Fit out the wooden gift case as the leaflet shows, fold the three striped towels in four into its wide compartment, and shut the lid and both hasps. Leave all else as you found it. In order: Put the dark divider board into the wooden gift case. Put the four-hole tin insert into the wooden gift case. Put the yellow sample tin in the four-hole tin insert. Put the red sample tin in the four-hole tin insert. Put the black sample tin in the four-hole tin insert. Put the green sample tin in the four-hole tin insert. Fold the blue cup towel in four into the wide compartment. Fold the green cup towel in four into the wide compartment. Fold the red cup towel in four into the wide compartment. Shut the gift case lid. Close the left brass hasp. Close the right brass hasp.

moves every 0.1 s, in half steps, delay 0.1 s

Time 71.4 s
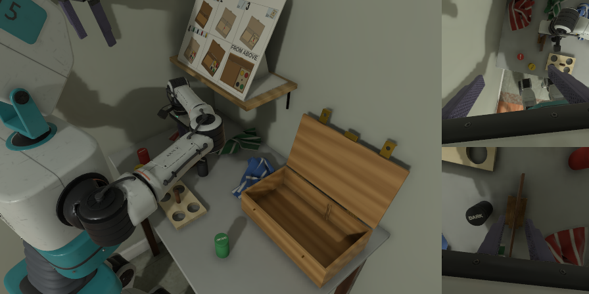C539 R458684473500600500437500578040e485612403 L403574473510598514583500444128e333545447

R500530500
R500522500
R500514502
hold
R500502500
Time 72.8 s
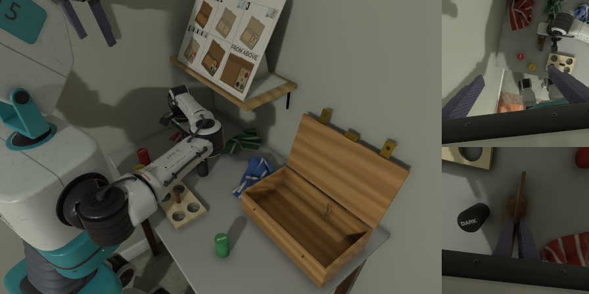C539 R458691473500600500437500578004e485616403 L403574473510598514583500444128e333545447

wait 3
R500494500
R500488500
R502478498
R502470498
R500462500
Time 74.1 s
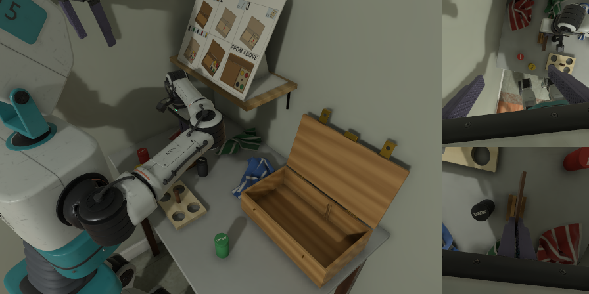C539 R458674472500600500437500578004e486608402 L403574473510599514583500444128e333545447

R533462458
R544478443
R554490432
R559496426498502500500
R561498424
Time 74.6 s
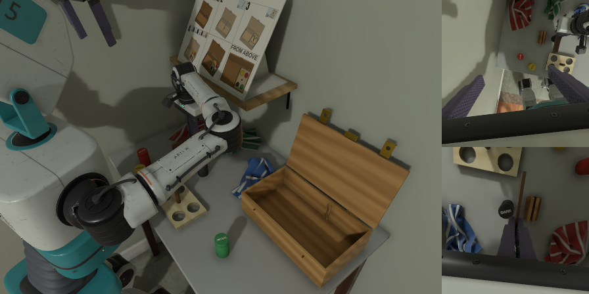C539 R468665460500600500437500578004e498603391 L403574473510599514583500444128e333545447

R559498424498502502500
R559498424
R559498424498502500500e537498419
R559498424e531494418
R561498424
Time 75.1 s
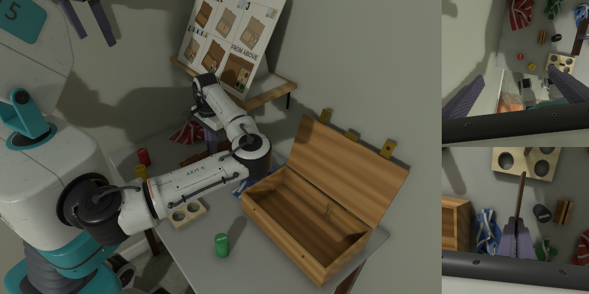C539 R485665439500600500439500579004e512604368 L403574473510599514583500444128e333545447

R561498426
R563498430500502500500
R570500435
R574500443498502500500
R581500453
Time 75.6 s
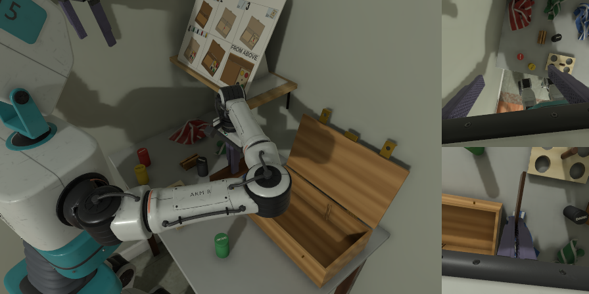C539 R503664419500600501440499580004e517605345 L403574472510599514583500444128e333545447

R585500458
R587500458
R588500460500502498500
R588500462
R586500462e497494478
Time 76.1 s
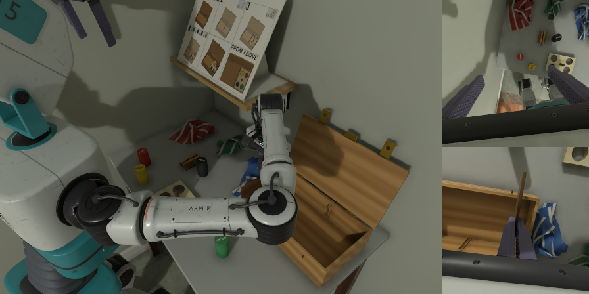C539 R527664407499600500441500581004e517607333 L403574472510598514583500444128e333545447

R578500465
R566498472
R547500479
R529500486
R514500493500502498500
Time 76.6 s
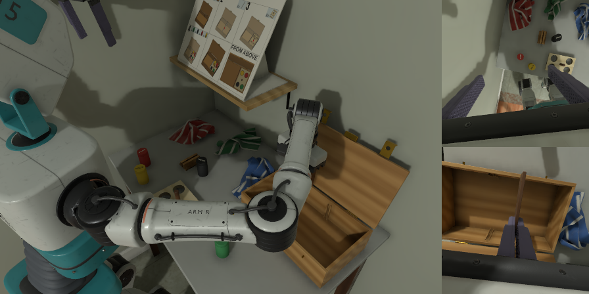C539 R546664399499600500441500581004e517607330 L403574472510598514583500444128e333545447

hold
hold
R504500498
R507502491
R513506483
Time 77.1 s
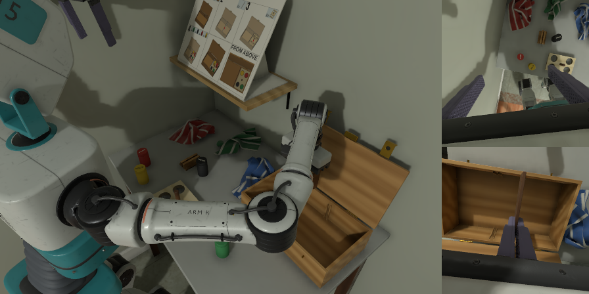C539 R548664398500600500442500581004e517607330 L403574473510598514583500444128e333545447

R516508475
R520510469
R524510466
R524510468
R520508473
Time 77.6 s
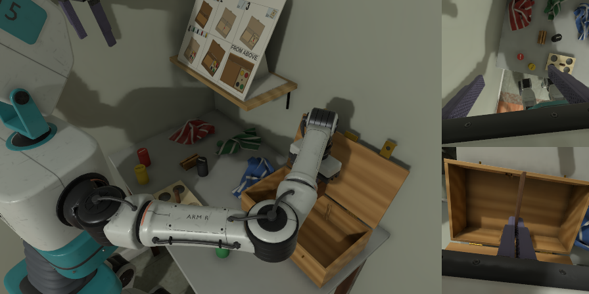C539 R553667391500600500442500581004e516608326 L403574472510598514583500444128e333545447

R513506481
R509504487
hold
hold
hold
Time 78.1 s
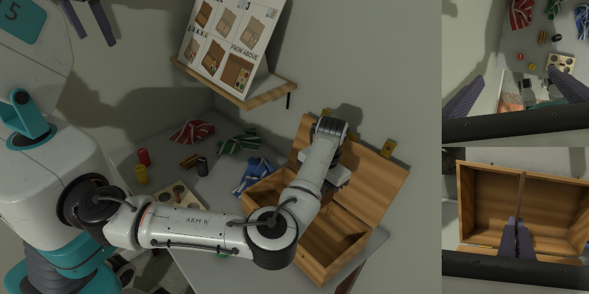C539 R557668386500600500442500581004e516608323 L403574473510598514583500444128e333545447

R500502500
R500506500
R500508500500498500500
R498510500
R498514500
R500516500
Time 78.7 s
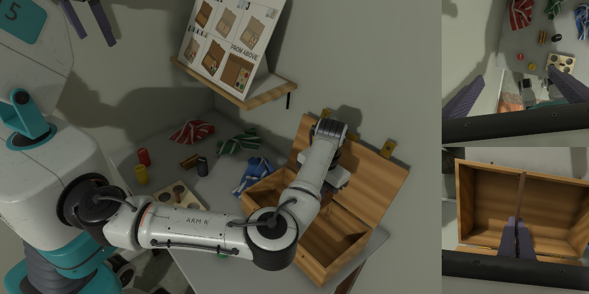C539 R557670386500600500441500581004e516609323 L403574473510598514583500444128e333545447

R502516500
R500516500
R500514500
R500510500
hold
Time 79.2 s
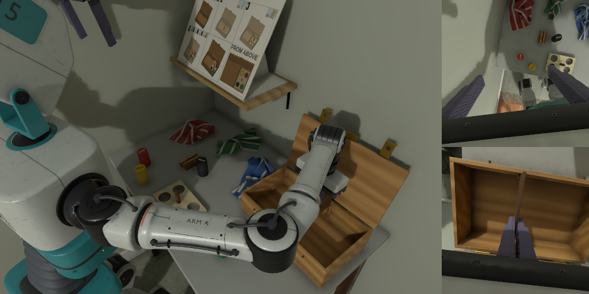C539 R557674386500600500441500581004e516610323 L403574473510598514583500444128e333545447

hold
R500500500
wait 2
R500504500
R500512500
R500520500
R500526500
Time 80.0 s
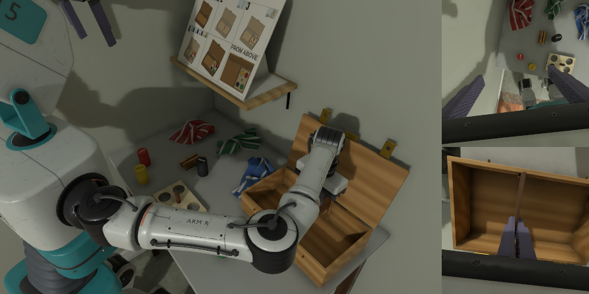C539 R557676386500600500441500581004e516611323 L403574473510598514583500444128e333545447

R500530500
R500532500
R500532500
R498530500
R498524500
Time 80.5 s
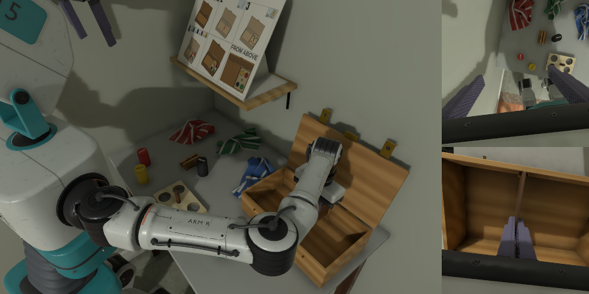C539 R557685386500600500441500581004e516613323 L403574473510598514583500444128e333545447

R500518500
R500514500
R500510500
R500506500
hold
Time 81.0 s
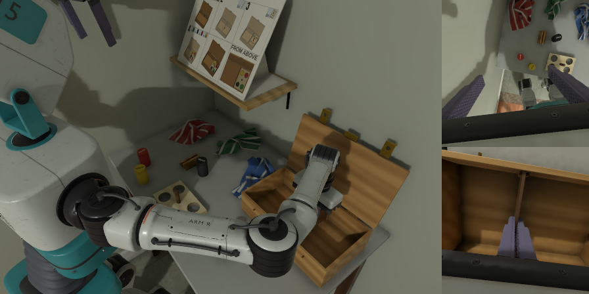C539 R557690386500600500441500581004e516614323 L403574473510598514583500444128e333545447

R500502500
hold
R500500500
hold
hold
R500502500
hold
R500504500
R500506500
hold
hold
R500506500500500500536
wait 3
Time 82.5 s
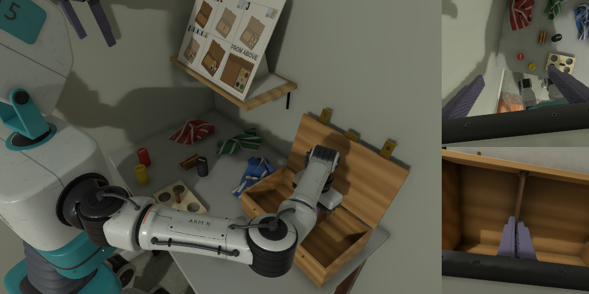C539 R557690386500600500441500581004e516614324 L403574472510598514583500444128e333545447

hold
hold
hold
hold
hold
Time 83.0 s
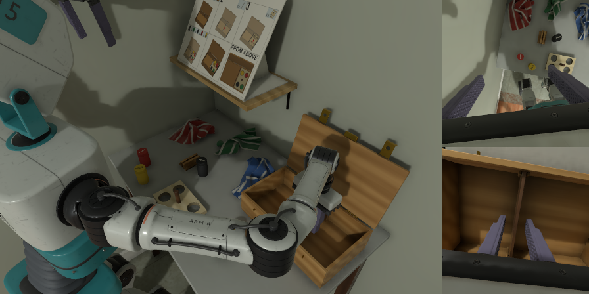C539 R557691386500600500441500581040e516614324 L403574473510598514583500444128e333545447

hold
R500490500
R500480500
R500464500
R498450500
R490442505
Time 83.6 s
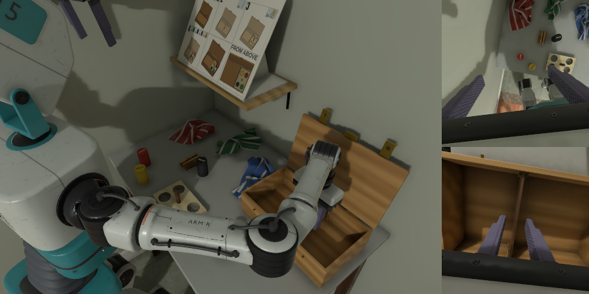C539 R557685386500600500441500581040e516613323 L403574473510599514583500444128e333545447

R480442507e498480498
R461454513
R441470520
R423484525
R412492530
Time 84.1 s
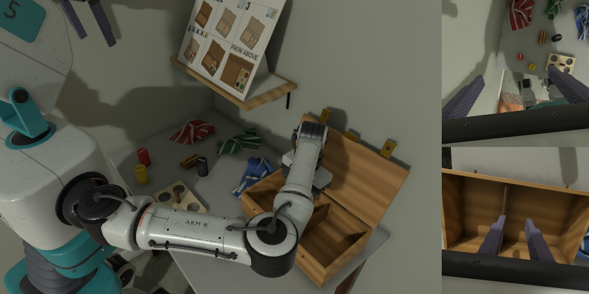C539 R546673389501600500441500581040e515609321 L403574473510598514583500444128e333544447

R406498532
R404500532
R404498532
R404498532e504494524
R404500532e506492532
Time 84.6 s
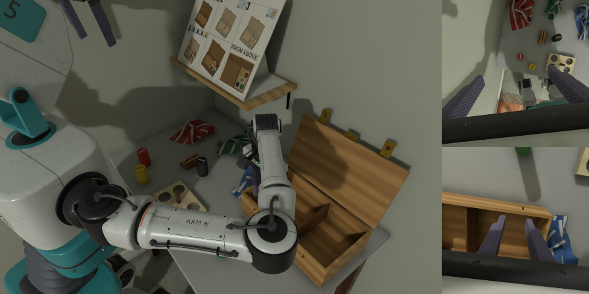C539 R520672398501600500441501581040e516610322 L403574473509599514583500444128e333544447

R404500532500500504505e507494540
R406504532
R406510530500500502500
R406514530
R406514530
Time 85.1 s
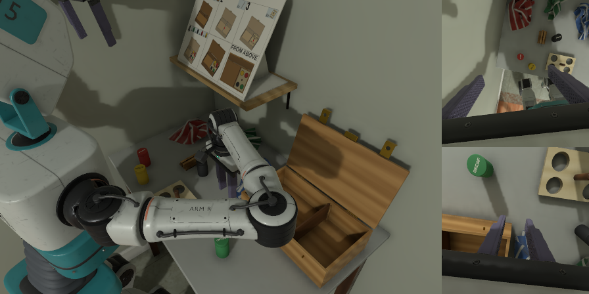C539 R493673406500600500441500581040e517608334 L403574472509599514583500444128e333545447

R406514530
R406516530e495498576
R406516530e488494585
R408514530e484502585
R418512527e477506582
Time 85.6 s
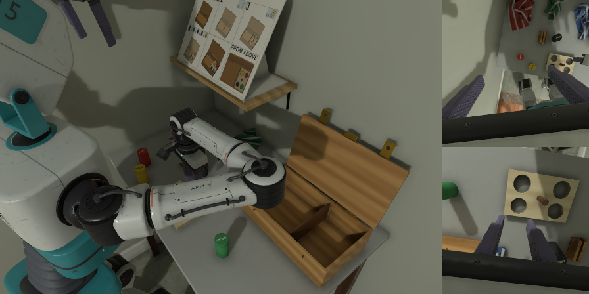C539 R467677415501600500441500581045e516608355 L403574473509598514583500444128e333545447

R429510523
R449508515
R469506510
R486504505
hold
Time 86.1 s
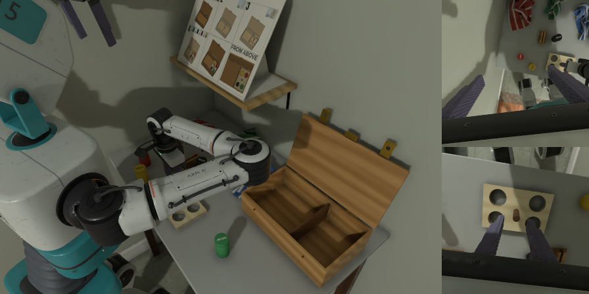C539 R452680419500600500441500581045e511610372 L403574473509598514583500444128e333545447

R500500500
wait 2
R500504500
R500512500
R500520500
R500528500
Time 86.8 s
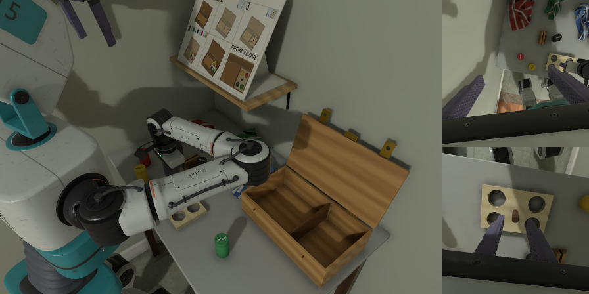C539 R452681419500600500441500581045e511610372 L403574472510598514583500444128e333545447

R500536500
R500540500
R500538500
R500532500
R500522500
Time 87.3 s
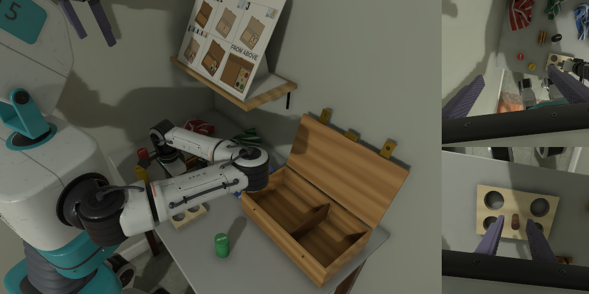C539 R452691419500600500441500581045e511616372 L403574473510598514583500444128e333545447

R500514500
hold
R500502500
hold
hold
R500500500500500500460
